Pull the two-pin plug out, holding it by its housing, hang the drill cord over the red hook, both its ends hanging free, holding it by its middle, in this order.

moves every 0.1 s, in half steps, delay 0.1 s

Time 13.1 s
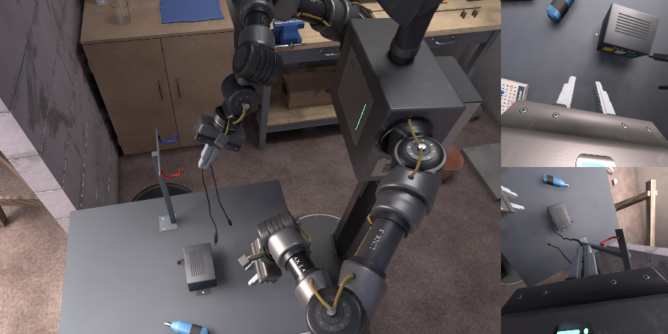C553 R477687394459588476410456495002e509615470 L509756350464593494481499598034e545672297

hold
hold
hold
hold
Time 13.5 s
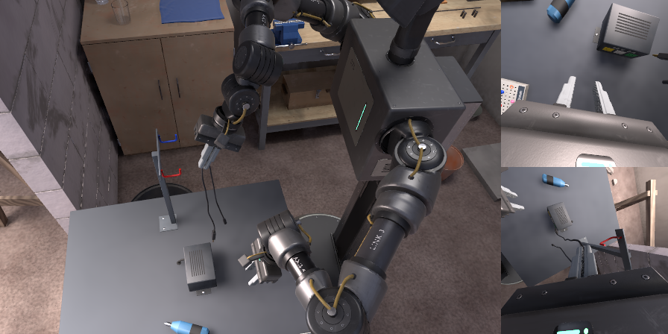C553 R477687394459588476410456495002e509615470 L509756350464593494481499598034e545672297

hold
hold
hold
hold
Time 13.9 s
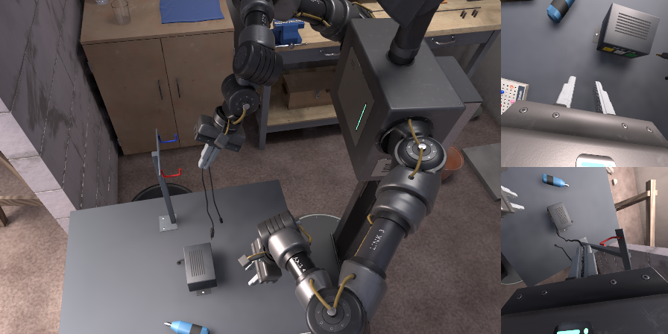C553 R477687394459588476410456495002e509615470 L509756350464593494481499598034e545672297

hold
hold
hold
hold
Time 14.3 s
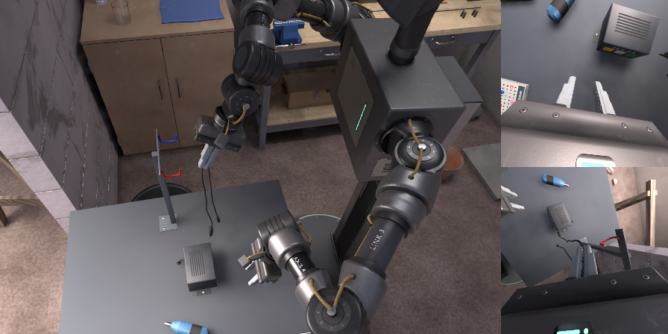C553 R477687394459588476410456495002e509615470 L509756350464593494481499598034e545672297

hold
hold
hold
hold
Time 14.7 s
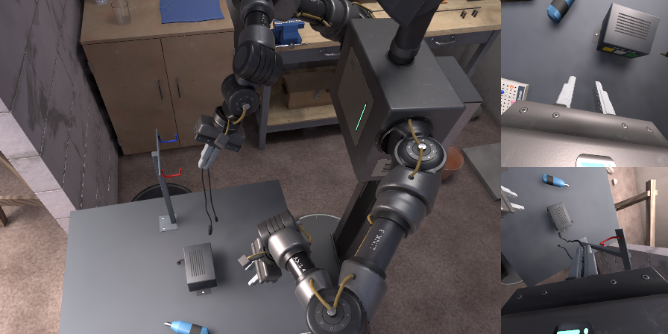C553 R477687394459588476410456495002e509615470 L509756350464593494481499598034e545672297

hold
hold
hold
hold
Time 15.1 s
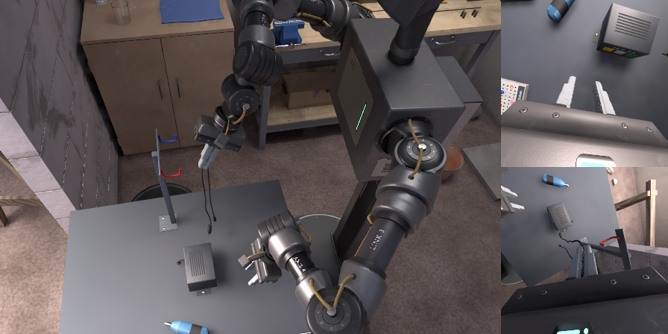C553 R477687394459588476410456495002e509615470 L509756350464593494481499598034e545672297

hold
hold
hold
hold
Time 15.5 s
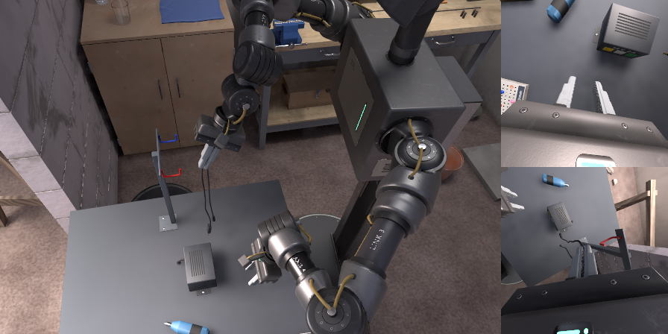C553 R477687394459588476410456495002e509615470 L509756350464593494481499598034e545672297

hold
R486498497500498500500
R469498493
R449498490
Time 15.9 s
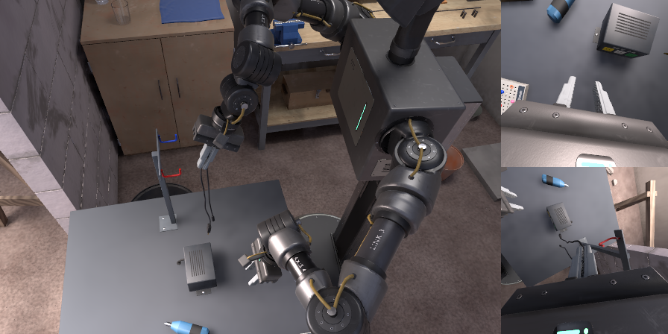C553 R475686393459588475410456495002e509615470 L509756350464593494481499598034e545672297

R437500487
R433500486
R438504485
R456512487
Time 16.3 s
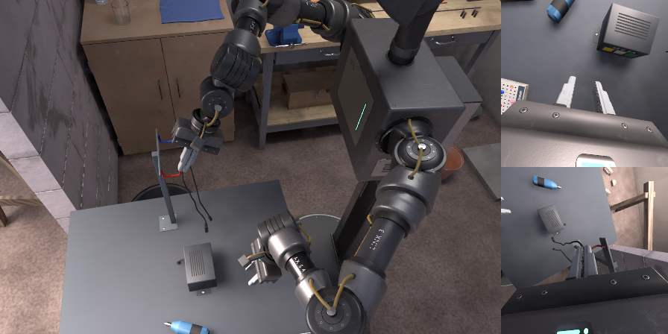C553 R465687391459588476410457494002e510618467 L509756350464593494481499598034e545672297

R474522490498498501500
R489528493
R497530495500500502500
R501530496
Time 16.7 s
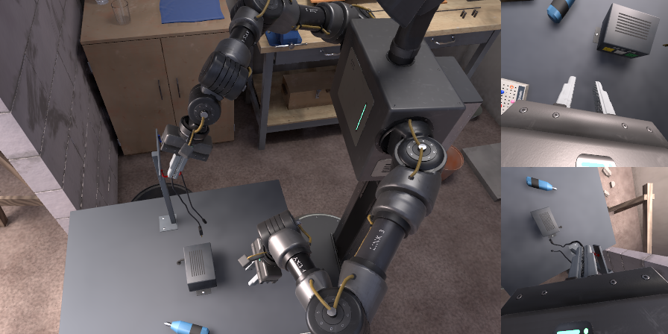C553 R458691389459588474410456494002e509622464 L509756350464593494481499598034e545672297

R501526496
R503516497
hold
hold
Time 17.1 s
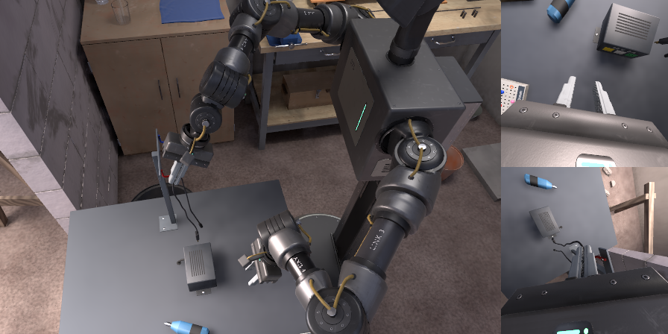C553 R458696388458587475410456494002e508625462 L509756350464593494481499598034e545672297

hold
hold
hold
hold
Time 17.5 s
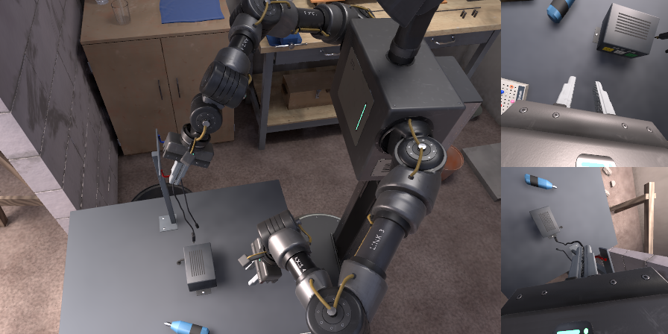C553 R458696388458587475410456494002e508625462 L509756350464593494481499598034e545672297

hold
R500500502
hold
hold
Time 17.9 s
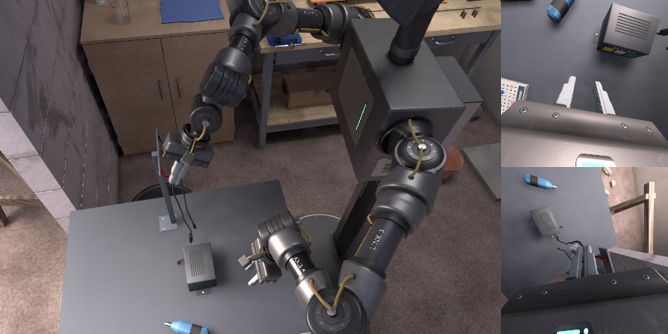C553 R458696388458587475410456494002e508625462 L509756350464593494481499598034e545672297

hold
hold
hold
hold
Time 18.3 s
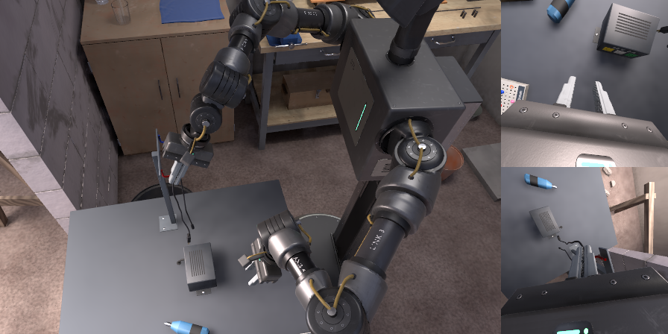C553 R458696388458587475410456494002e508625462 L509756350464593494481499598034e545672297

hold
hold
R500500500500500500512
hold
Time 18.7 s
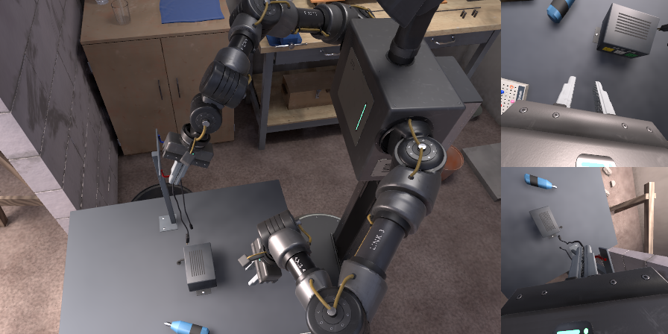C553 R458696388458587475410456494002e508626462 L509756350464593494481499598034e545672297

hold
hold
hold
R503492503
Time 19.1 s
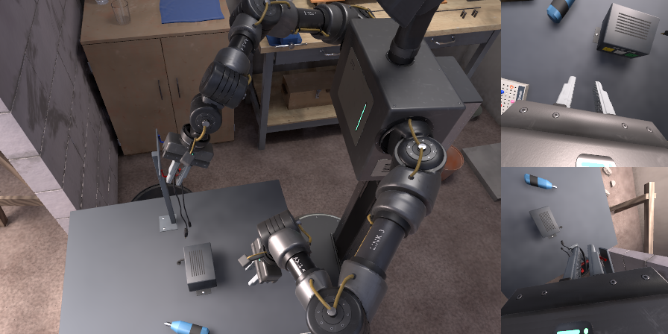C553 R458696388458587475410456494014e508626462 L509756350464593494481499598034e545672297

R509480506500500500504
R519466509
R531456509500500500524
R549450501
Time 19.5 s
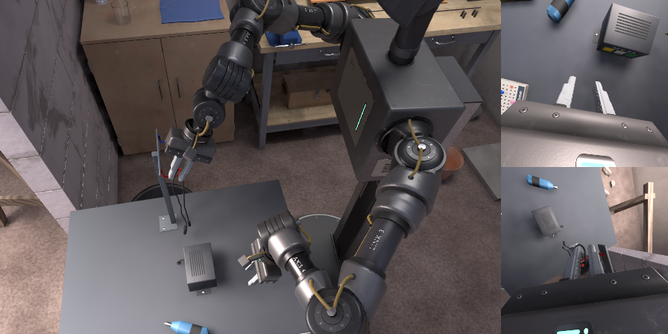C553 R461691389458587475411456494022e509623464 L509756350464593494481499598034e545672297

R568450490500502498524
R577456479
R571464478500500500508
R555472484
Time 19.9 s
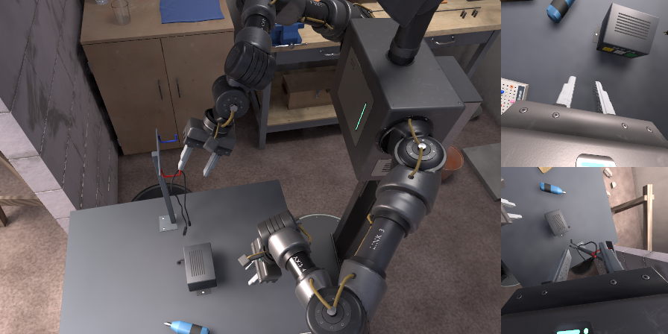C553 R474682387459588475410456495060e512615464 L509756350464593494481499598034e545672297

R539482491
R521490497
hold
hold
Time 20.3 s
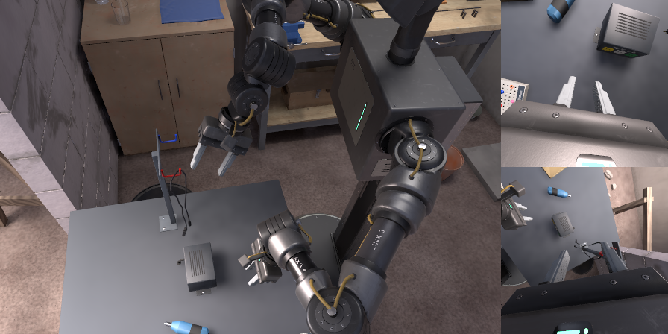C553 R481678385458587475410456495060e516611462 L509756350464593494481499598034e545672297

hold
hold
hold
hold
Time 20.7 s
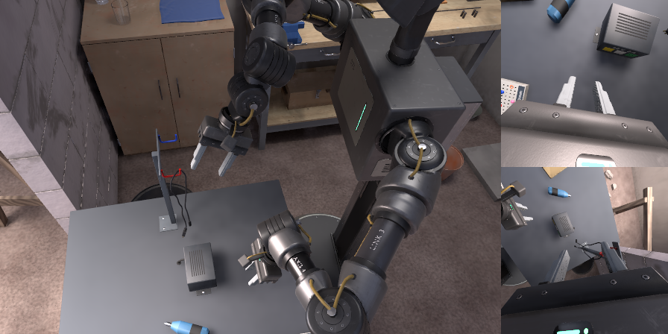C553 R481679385458587475410456495060e516611462 L509756350464593494481499598034e545672297

hold
hold
hold
hold
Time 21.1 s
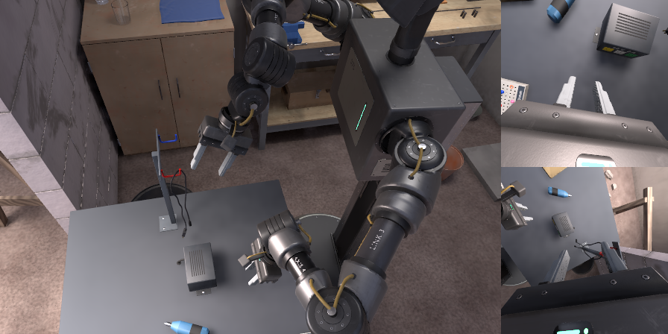C553 R481679385458587475410456495060e516611462 L509756350464593494481499598034e545672297

hold
hold
hold
hold
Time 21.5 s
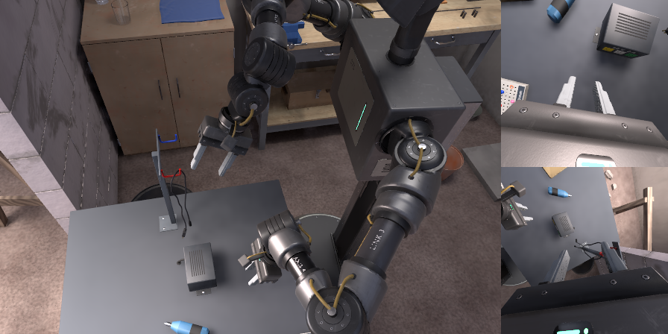C553 R481679385458587475410456495060e516611462 L509756350464593494481499598034e545672297

hold
hold
hold
hold
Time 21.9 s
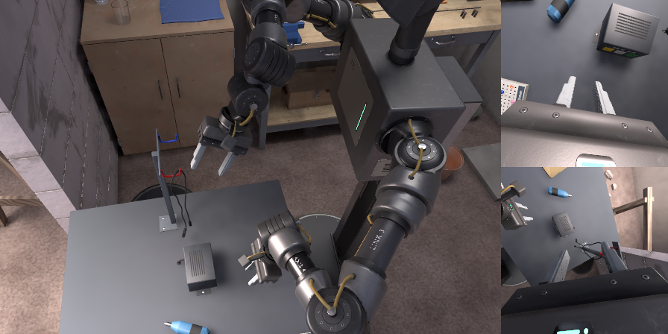C553 R481679385458587475410456495060e516611462 L509756350464593494481499598034e545672297

done
